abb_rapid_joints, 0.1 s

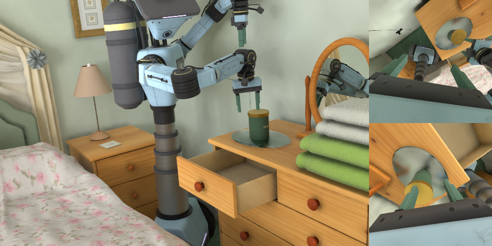R joints 85 53 -77 108 91 -95 131, 436 -238 294, 2 8 -100, -97 -24 -4, 64. L joints 133 3 -101 68 -47 99 -115, 406 -30 539, 0 0 -100, 0 -100 0, 110. Torso joints 253. Camera 584 -1906 720, -24 93 -27, 97 22 -9
T_ROB_R: MoveAbsJ [84.6,52.5,-76.8,108.0,91.2,-95.2,131.2], vmax, fine, tool0;
T_ROB_R: g_MoveTo 64.4;
T_ROB_L: MoveAbsJ [132.9,2.5,-101.1,68.1,-47.1,98.5,-115.4], vmax, fine, tool0;
T_ROB_L: g_MoveTo 110.0;
Set_torso [252.8];

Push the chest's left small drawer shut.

T_ROB_R: MoveAbsJ [80.3,64.0,-74.8,115.2,92.4,-89.2,134.9], vmax, fine, tool0;
